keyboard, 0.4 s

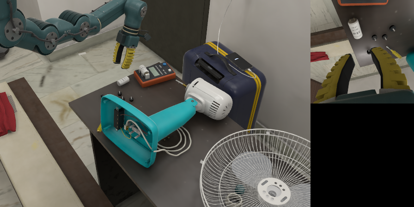R -140 910 1221, -29 90 -33, 66 -6 -75, 37. Base. Camera 1764, 0 68 74, 100 0 0

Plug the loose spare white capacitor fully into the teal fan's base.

> f33 x1
